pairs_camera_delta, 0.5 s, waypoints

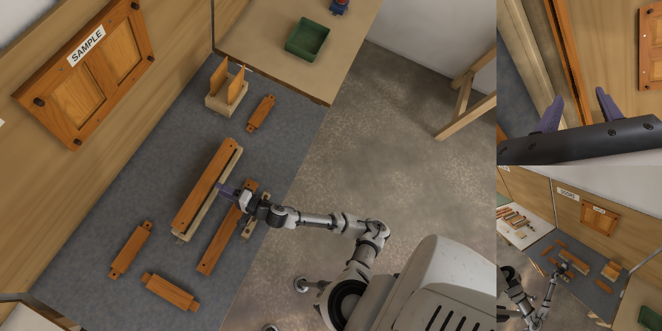R -101 86 1083, -88 -39 26, -7 -45 -89, 56. Base. Camera 1143, 9 -37 -92

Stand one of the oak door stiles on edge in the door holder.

position x=-28 y=-19 z=+12 rotation rx=+0.0 ry=+0.7 rz=+0.2 | base forward=+0 left=+0 turn_left=+0.0
